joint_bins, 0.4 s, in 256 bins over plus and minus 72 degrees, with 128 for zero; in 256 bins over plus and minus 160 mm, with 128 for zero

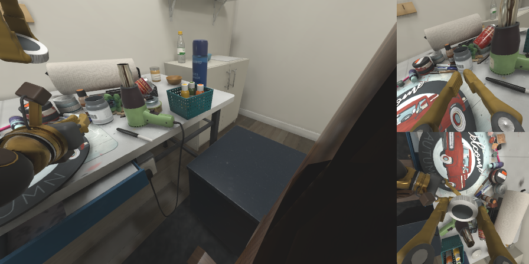R joints 133 15 47 97 116 47 -7, 530 -64 242, 32 11 -94, 91 -33 27, 57. L joints 87 6 48 93 -19 60 132, 555 -79 77, 83 -51 -21, -52 -85 1, 4. Torso joints 333. Camera 146 -65 254, 53 -61 -59, -75 -67 1

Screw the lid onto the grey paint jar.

125 130 132 128 124 131 103 121 121 119 130 103 126 114 132 180 128
